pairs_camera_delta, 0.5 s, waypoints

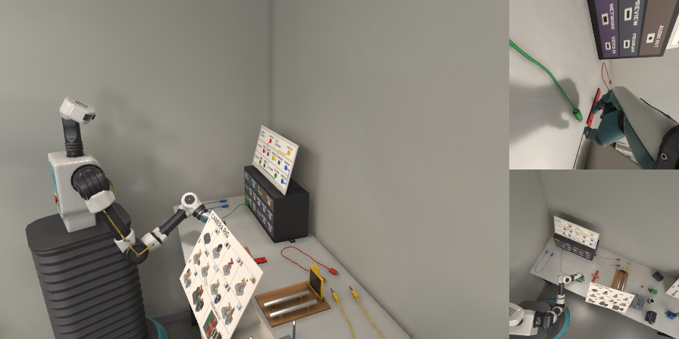R -154 317 1419, 16 91 -38, 98 -9 20, 17, tips 15 24 125, 15 69 126, 6 44 74, -10 40 66, -22 39 60. Base. Camera 824, -2 -94 -33

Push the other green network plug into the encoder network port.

position x=+10 y=+28 z=+13 rotation rx=+0.4 ry=+0.8 rz=-0.9 grip=-1 thumb thumb_x=+0 thumb_y=+0 thumb_z=+0 index index_x=+0 index_y=+0 index_z=+0 middle middle_x=+0 middle_y=+0 middle_z=+0 little little_x=+0 little_y=+0 little_z=+0
